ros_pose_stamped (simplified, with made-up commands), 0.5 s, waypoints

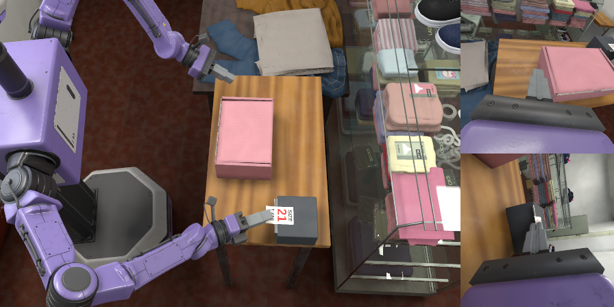R 643 -303 80, 94 29 -16, 17 -2 99, 0. L 582 137 135, 82 -34 -47, -38 -92 0, 0. Camera 559 -689 1196, 0 47 -88, 100 -9 -5
right_pose: {position: {x: 0.6430, y: -0.3031, z: 0.0796}, orientation: {x: 0.474, y: 0.594, z: 0.536, w: 0.367}}
right_gripper: {position: 0.0003}
left_pose: {position: {x: 0.5823, y: 0.1372, z: 0.1348}, orientation: {x: 0.840, y: -0.166, z: 0.506, w: 0.102}}
left_gripper: {position: 0.0000}

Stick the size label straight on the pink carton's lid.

right_pose: {position: {x: 0.6306, y: -0.2500, z: 0.1174}, orientation: {x: 0.486, y: 0.600, z: 0.528, w: 0.353}}
left_pose: {position: {x: 0.6050, y: 0.1007, z: 0.1394}, orientation: {x: 0.823, y: -0.282, z: 0.470, w: 0.148}}
left_gripper: {position: 0.0004}
